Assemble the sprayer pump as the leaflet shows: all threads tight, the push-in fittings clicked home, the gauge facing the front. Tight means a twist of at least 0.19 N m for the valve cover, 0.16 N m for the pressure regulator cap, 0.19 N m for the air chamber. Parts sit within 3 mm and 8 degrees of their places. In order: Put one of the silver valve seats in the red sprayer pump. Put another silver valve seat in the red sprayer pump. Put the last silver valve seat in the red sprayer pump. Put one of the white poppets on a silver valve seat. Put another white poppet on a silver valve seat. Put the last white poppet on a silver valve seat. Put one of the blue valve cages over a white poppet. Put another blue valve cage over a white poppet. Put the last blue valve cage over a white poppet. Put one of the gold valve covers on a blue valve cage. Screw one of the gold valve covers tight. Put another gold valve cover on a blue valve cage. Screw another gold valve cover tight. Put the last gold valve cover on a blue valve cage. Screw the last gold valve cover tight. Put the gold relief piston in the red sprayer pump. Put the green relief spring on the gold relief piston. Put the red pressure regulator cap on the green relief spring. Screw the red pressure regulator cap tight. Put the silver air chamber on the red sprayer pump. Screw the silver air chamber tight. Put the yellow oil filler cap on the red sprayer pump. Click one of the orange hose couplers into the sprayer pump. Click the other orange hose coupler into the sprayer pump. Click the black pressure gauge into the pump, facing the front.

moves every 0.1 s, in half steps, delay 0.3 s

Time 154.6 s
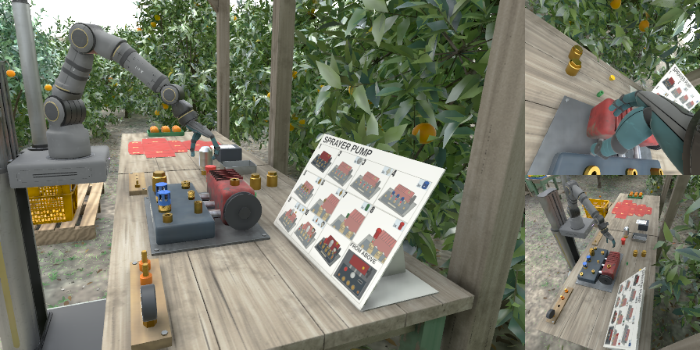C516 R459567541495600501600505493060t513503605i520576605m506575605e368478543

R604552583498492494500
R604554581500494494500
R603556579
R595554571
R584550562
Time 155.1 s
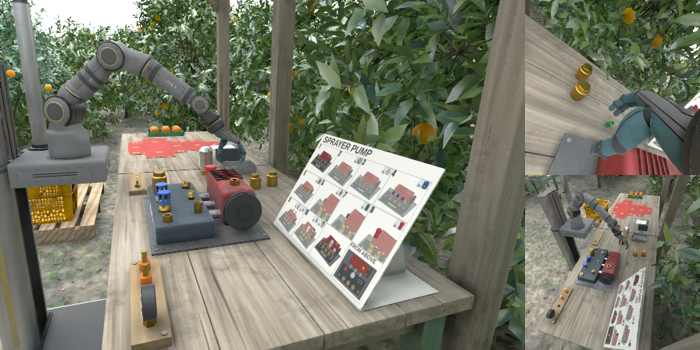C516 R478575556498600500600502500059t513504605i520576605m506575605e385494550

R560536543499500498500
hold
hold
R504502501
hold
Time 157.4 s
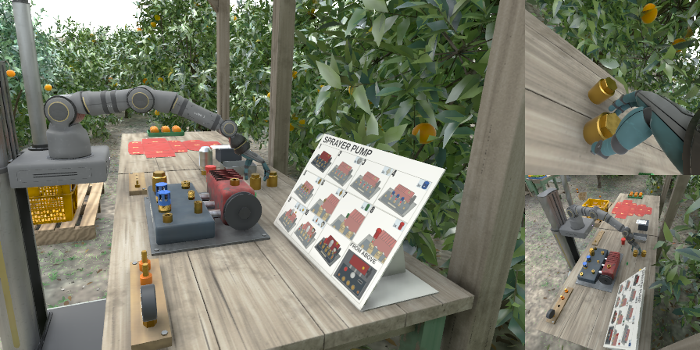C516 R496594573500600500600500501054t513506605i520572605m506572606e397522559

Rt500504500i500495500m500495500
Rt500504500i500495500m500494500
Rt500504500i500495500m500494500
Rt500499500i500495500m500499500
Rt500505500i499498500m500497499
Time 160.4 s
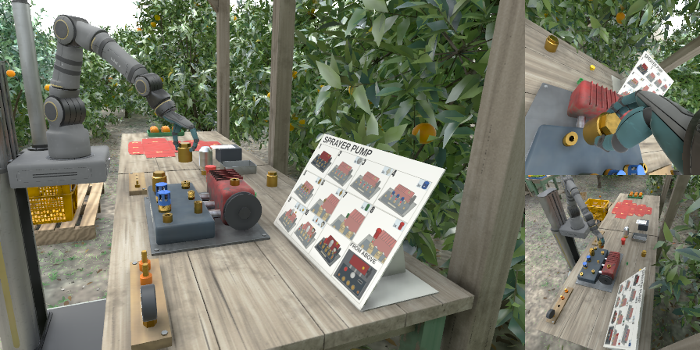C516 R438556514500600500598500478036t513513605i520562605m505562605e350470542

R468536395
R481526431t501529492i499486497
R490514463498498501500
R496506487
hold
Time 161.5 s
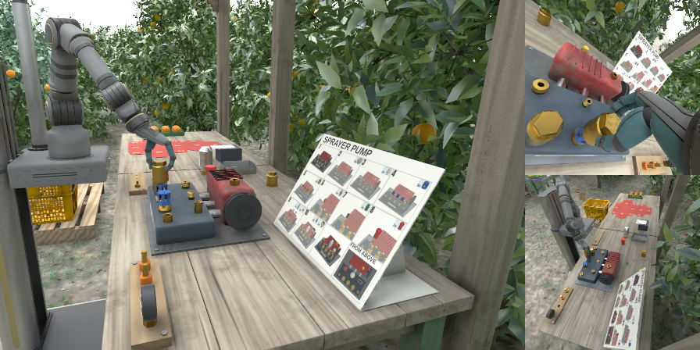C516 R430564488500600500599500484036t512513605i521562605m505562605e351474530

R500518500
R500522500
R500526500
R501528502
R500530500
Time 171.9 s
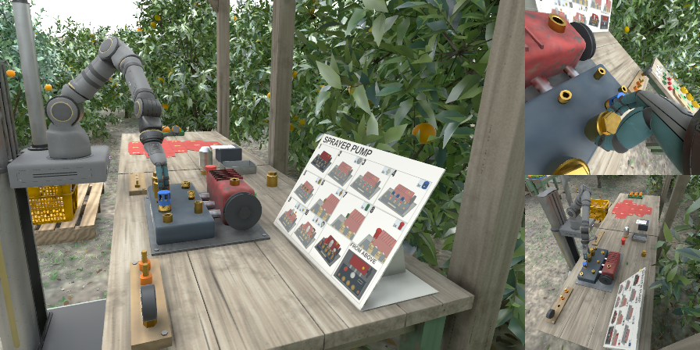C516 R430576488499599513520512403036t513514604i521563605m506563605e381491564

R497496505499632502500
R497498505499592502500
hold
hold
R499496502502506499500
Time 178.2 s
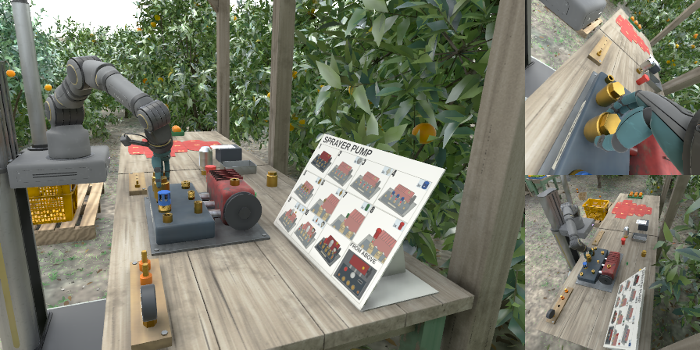C516 R430576489498599489517511598036t513513605i520562605m505563605e371498512

R503496497500650500500
R501496498498650501500
R501498496498648501500
R499498496498648501500
R497498497498642501500
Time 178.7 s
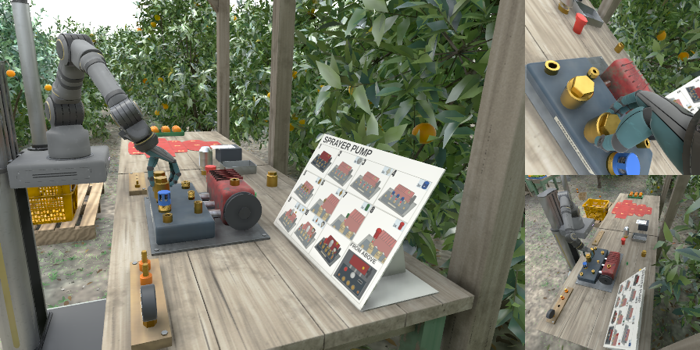C516 R430576489490599497593511535036t513513605i520562605m505563605e363483521

R497498497498634501500
R498500499498626501500
R498500499498624501500
R498498499498626501500
R498496501496632501500e595596662
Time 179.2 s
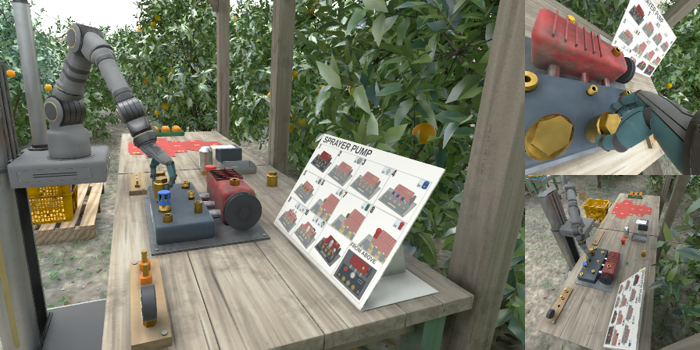C516 R430576489492599509577512437036t513514605i521563605m505564605e366478539

R498494501495640504500
R499494502495644504500t500527492i498485496
R499494502497646503500
R499494504497648503500
R497496505499644502500
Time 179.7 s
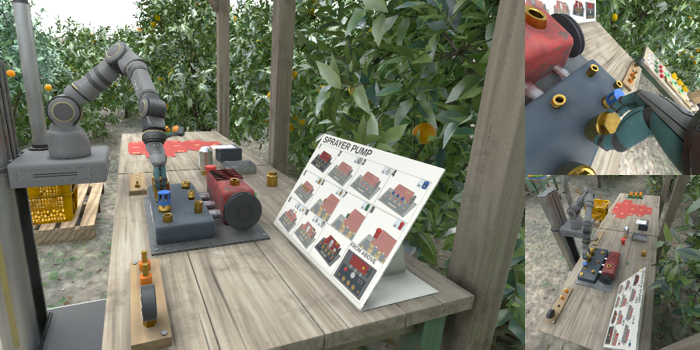C516 R430576488500599512504512401036t514514605i521563605m505563605e384495567

R497496505499608502500
R497496503499564502500
hold
hold
R499496502
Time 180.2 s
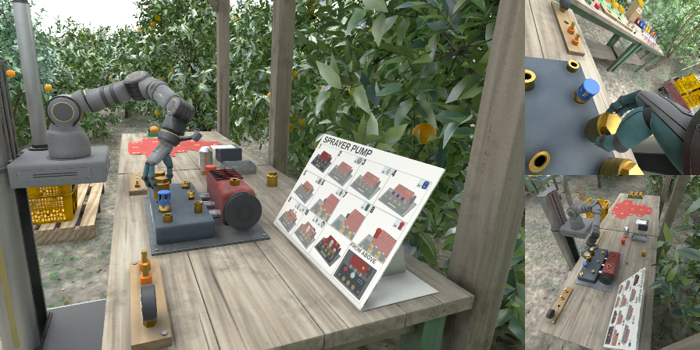C516 R430576488507599507429510431036t511514605i521562605m505564605e393513565

hold
Rt503522495i497488498m500488497
R499496502501496498500t501508499i499495499m500495499
R499496502501492498500t500499500i500501500m500501500
R499496502501488498500t499499500m500501500
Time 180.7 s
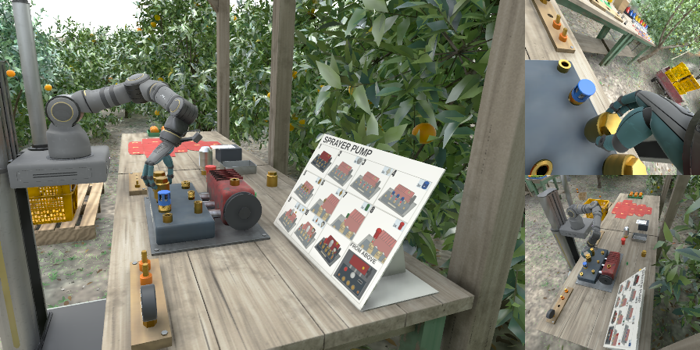C516 R430576488507600507425510434036t512514605i521562605m505564605e394513564

R499496502502484499500t499499500i500501500m500502500
R500498500500468500500t499498500i500502500m500502500
R500498500500448500500t499495500i500504500m500504500
R502498499500416500500t500492500i499508500m500507500
R502498499500386500500t501495500i499506500m500504500
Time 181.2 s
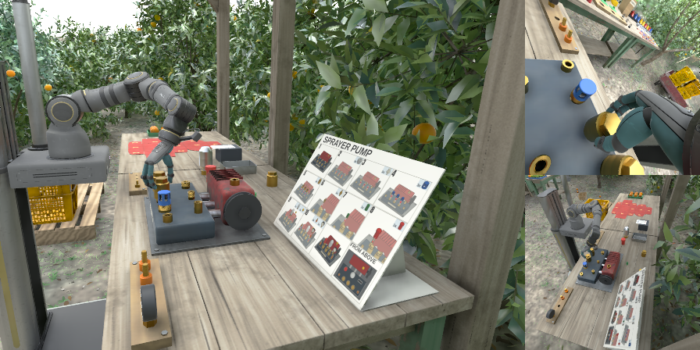C516 R429576489507599508432511428042t512511605i522565605m505566606e393512565

R502500499500366500500t501498500i499503500
R502500499498356501500t501501500i499500500
R501502502498352501500
R502502501498352501500
R502500501498360499500
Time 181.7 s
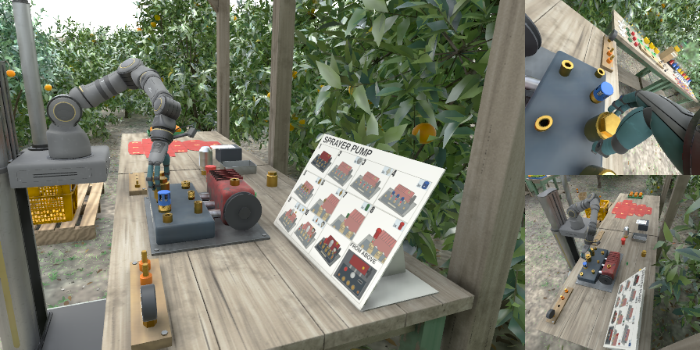C516 R430576489500599512498512401053t512506605i521572605m505572606e384496568

R506492500497368497500
R506486500497372497500e415462360
R506484500497368497500e430486374
R506488498499362496500e453508391
R506492500501356496500
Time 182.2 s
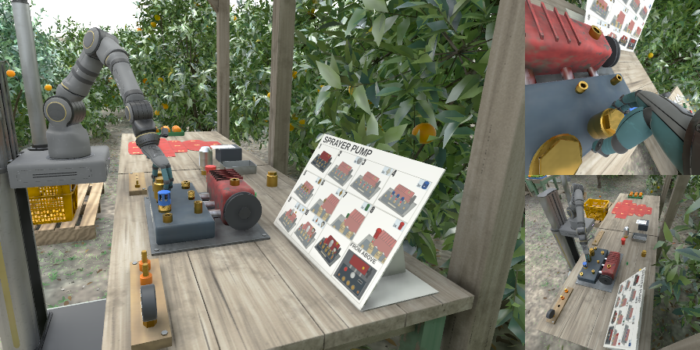C516 R429577489489599508580513441052t513507605i520572605m505572606e367479541

R504494501503352495500
R502496501505352496500
R500498500503350497500
R496500501504350499500
R496502501502352499500
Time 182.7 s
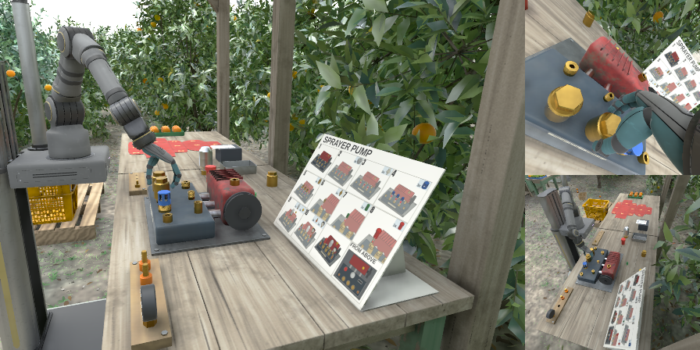C516 R430576489490599494590512543052t513507605i520572605m505572606e362483522

R494502502502352501500
R496502499501352502500
R496500499501352502500
R496500499501352502500
R496498501501352502500
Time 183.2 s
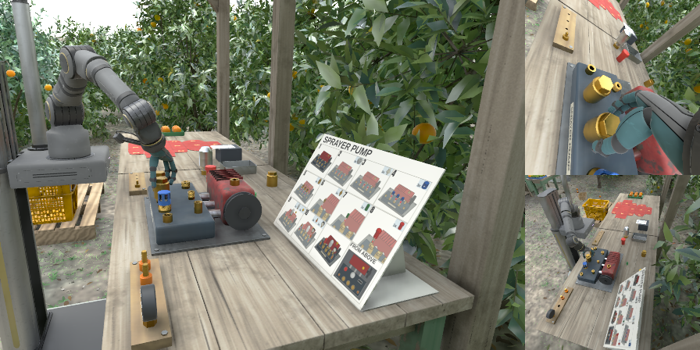C516 R430576489498599489519511598052t513507605i520572605m505572606e371498512

R498498501501370502500
R498498501501412502500
hold
R501498502500482500500
R501500502
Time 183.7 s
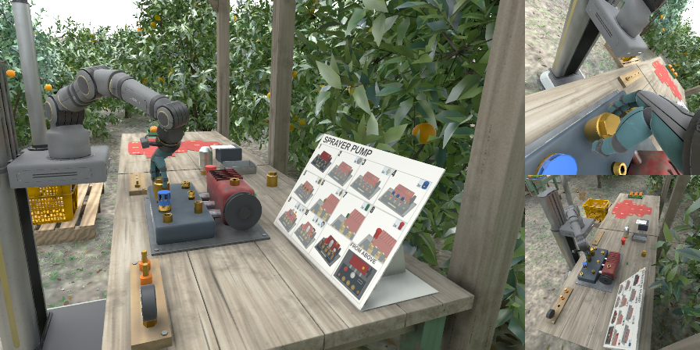C516 R429576489507599492433511574052t513507605i520572605m505572606e380509514

hold
hold
Rt500503500i500496500m500495500
Rt500504500i500495500
Ri500495500m500495500
Rt500503500i500495500m500494500
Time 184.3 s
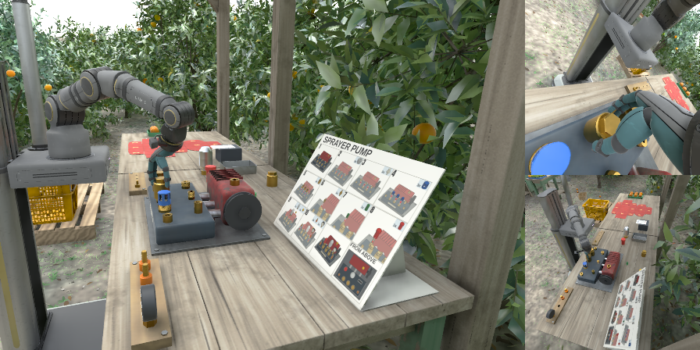C516 R429576489508599493428511568052t513507605i520571605m505571606e381509515

Rt500504500i500495500m500494500
Ri500495500m500494500
Rt500499500i500495500m500499500
Rt500503500i500499500m500497499
Rt501514498i499494499m500493497
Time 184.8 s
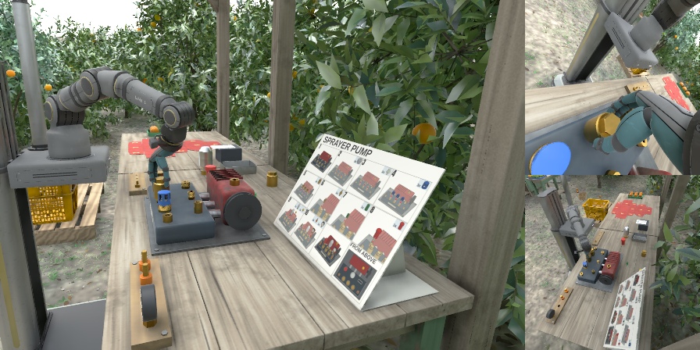C516 R429576489508599493428511568040t513510605i520563605m505563606e381509515

Rt502525495i499490498m500488496
R502498499500512500500t502528493i498487497m500486495
R502498501500540500500
R504498501500574500500t501528492i498485496m499484495
R505498503500608500500
R505498503500630500500
R506498500500642500500
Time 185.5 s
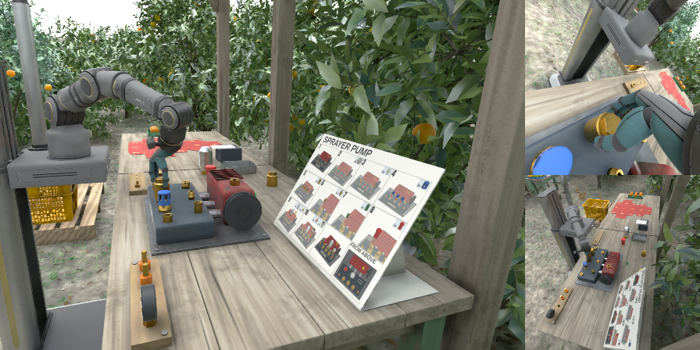C516 R429576489506599492440510580037t513513605i520562605m506562605e380509513

R506498500500648500500
R506498498500650500500
R506498498500650500500
R503498497498650501500e453416548
R503498497498650501500
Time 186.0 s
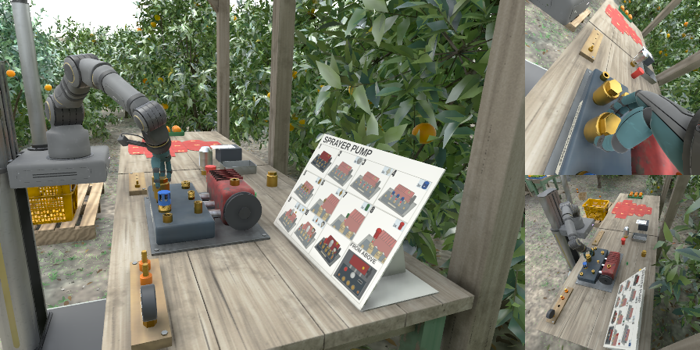C516 R430576489497599490529510595036t514513604i520561605m505562605e370497512

R503498495498650501500
R501498496498650501500
R498498494498648501500
R497498497498646501500
R497500497498636501500
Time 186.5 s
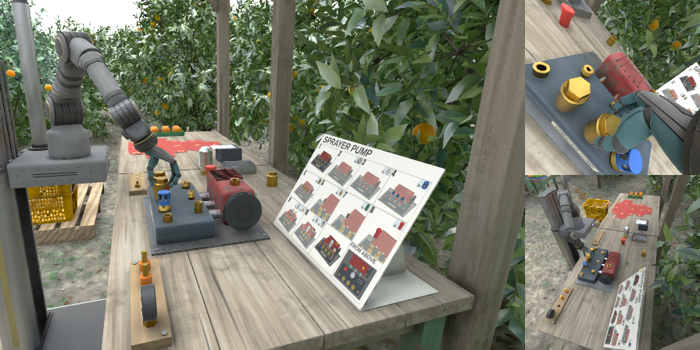C516 R430576489489599498597511524036t513512604i520561605m505561605e362482522

R497500497500628500500
R496500499498624501500
R496500499498622501500
R496498499496626501500
R496496501497634503500
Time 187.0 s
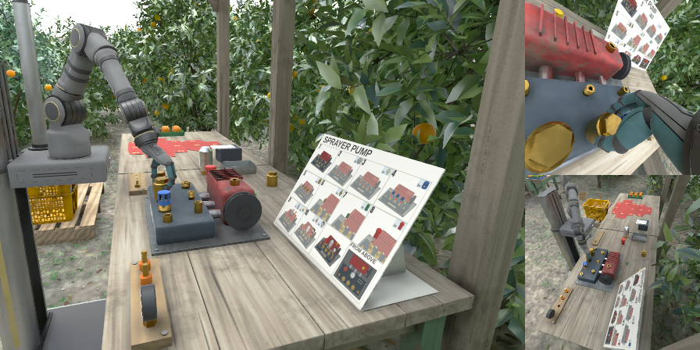C516 R430577489492599509576512436036t513513604i520561605m505562605e368479542

R499494502497640503500e588632627
R499494502497646503500
R499496504497648503500
R497496505499648502500
R497498505499628502500
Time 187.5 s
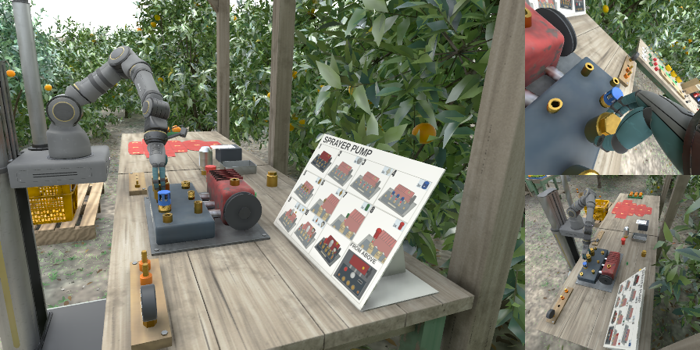C516 R430577488502599512494512401036t514513604i520562605m505562605e385498568

R497498505499586502500
hold
hold
hold
R501496504
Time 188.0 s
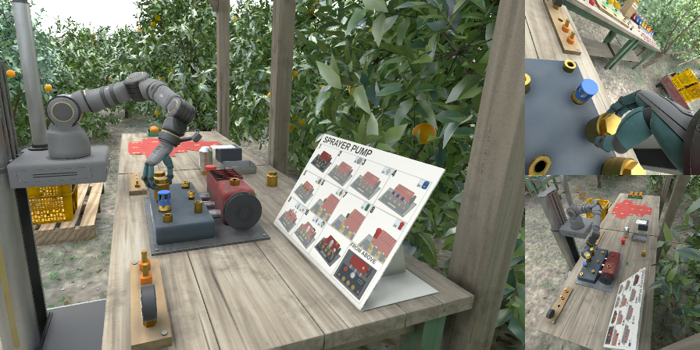C516 R430577488508600506426510433036t513513604i520562605m505563605e393513564

hold
R501496504502498499500t500515498i499492499m500491498
R501496504502494499500t500501500i500499500m500499500
R501496504502490499500t500499500i500501500m500501500
R501498502502486499500t500499500i500501500m500501500
R501498502500476500500t500498500i500501500m500501500
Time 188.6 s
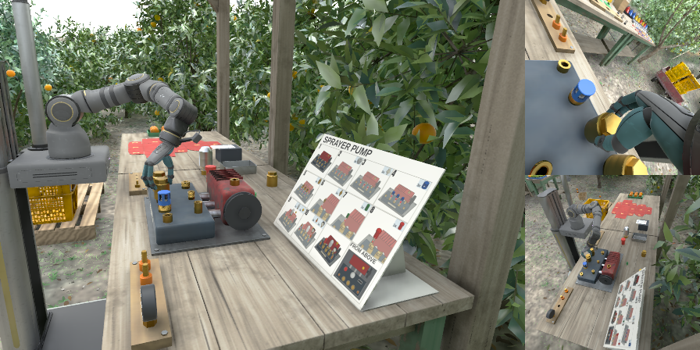C516 R430576488508600506426510434038t513512605i520563605m505563606e394513564

R500498500500458500500t500497500i500501500m500502500
R502498499500432500500t500493499i499507499m500507499
R504500499500400500500t499495499i499509499
R502500499500374500500t499497500i499507500
R502500499500360500500t499500500i500502500
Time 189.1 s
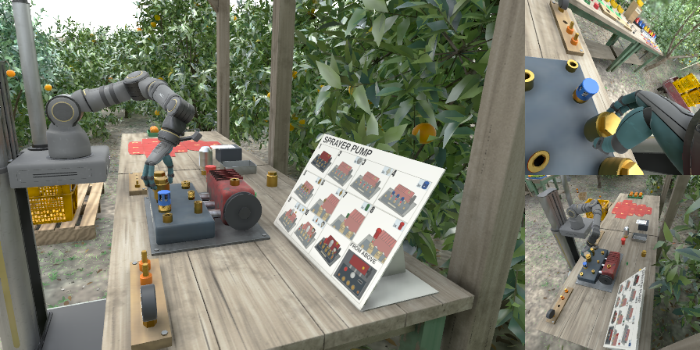C516 R430576488506599509446511416048t513508604i520568605m505569606e392510567

R500502500500354500500
R501504502500352500500
R502500501498354499500
R505494503497364497500m500499500e404418350
R506488500497370497500
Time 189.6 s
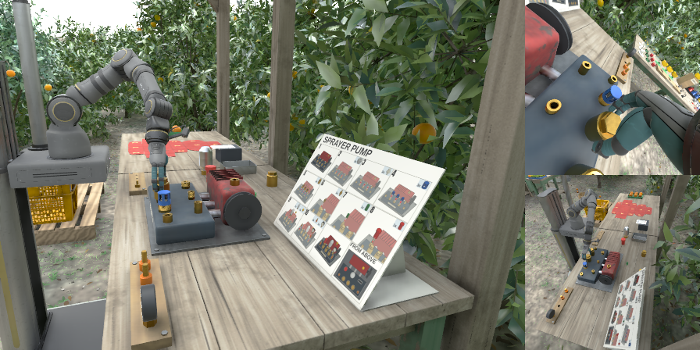C516 R429577489496599513528513405053t512506604i520572605m505572605e380489561

R506486500497370497500
R506486498497366497500
R506488498498360494500
R504492501503354495500
R504496501503352497500
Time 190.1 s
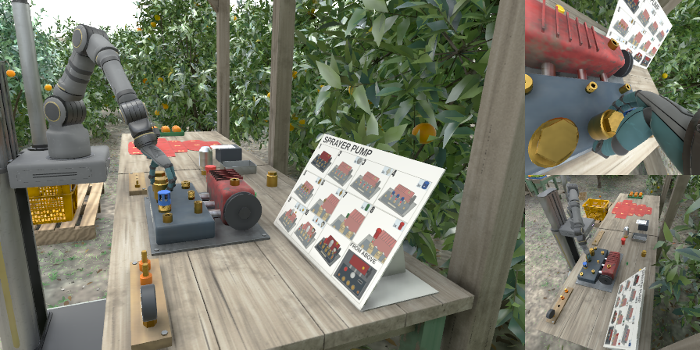C516 R429577489488599504593513465053t512507604i520572605m505571605e364478534

R500498500503350497500
R498500501504350499500
R496502501504352499500
R496502501502352499500
R496502499500352500500
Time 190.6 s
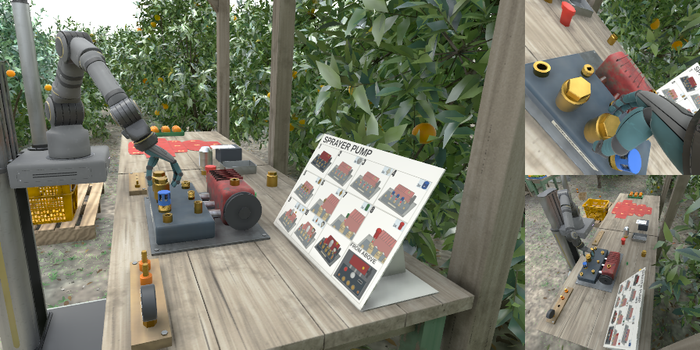C516 R430576489491599493579511561053t512507604i520572605m505571605e364487517

R496500499501352502500
R496500499501352502500
R496500501501352502500
R496498501501356502500
R498498501501390502500
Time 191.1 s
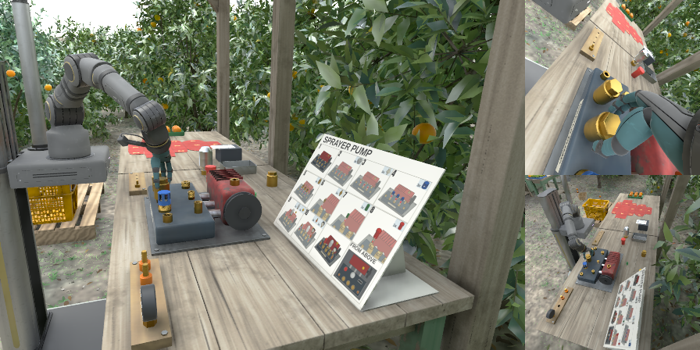C516 R430576489502599489488511599053t512507604i520572605m505571605e374503511

R501498502501434502500
hold
hold
hold
hold
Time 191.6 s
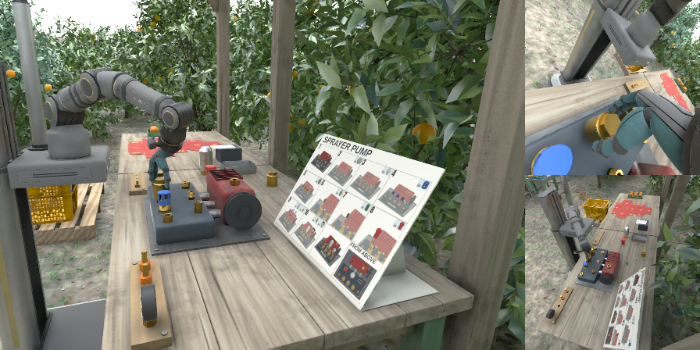C516 R430576489507599493429510569053t512507604i520572605m505571605e381510514

Rt500503500i500498500m500499500
Rt500506500i500494500m500495500
hold
Rt500505500i500494500m500495500
Rt500500501i500495500m500495500
Ri500495500m500495500
Rt500499500i500495500m500495500
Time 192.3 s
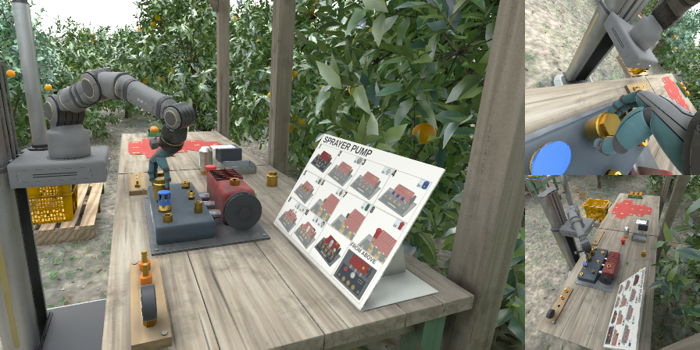C516 R430576489507599493428510568043t512511604i520567605m505567605e381510515

Rt500502500i500500501m500499500
Rt501513498i499496499m500495498
Rt502524496i499491498m500491497
Rt502528493i499487497m500488496
R500500500500524500500m500488496
R501500502500554500500t503527493i498485497m500485496
R501500502499590498500i498485497
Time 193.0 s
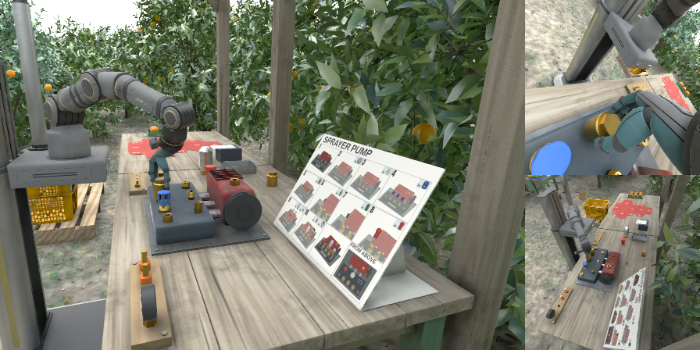C516 R430576489507599493428510568037t512513604i520563605m505563605e381510514

R502500501499612498500e465458487
R502500501500626500500
R504500501500632500500
R504498499500636500500
R504498499500636500500
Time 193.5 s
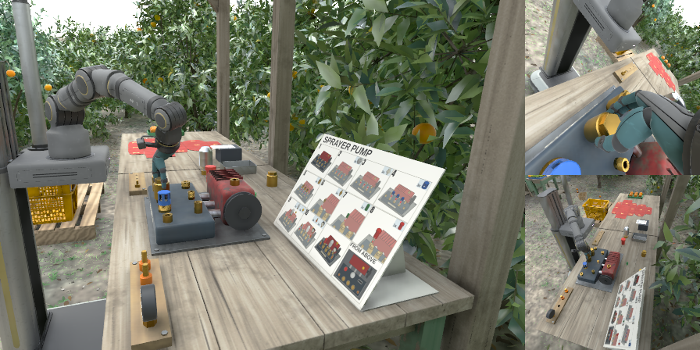C516 R430576489504599490467511594037t512513605i520562605m505562605e377505512

R502500499500636500500
R501500498500636500500
R501500498500636500500
R499498498500636500500
R499500498500636500500
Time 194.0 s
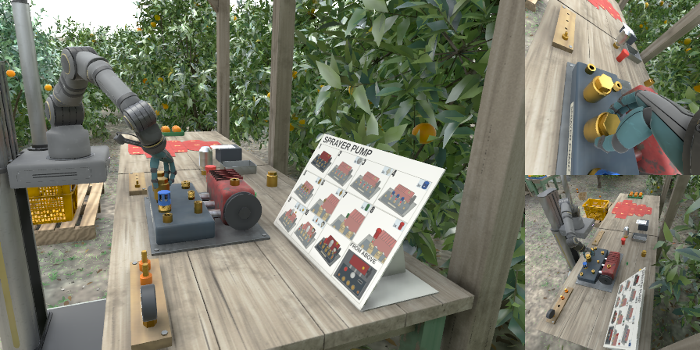C516 R430576489493599492563510577037t512512605i520561605m505562605e367491515

R499500498500634500500
R499498498498620501500t507528493i498487497
R499498496498602501500
R498498494498570501500
R498498494t510528493m499484495
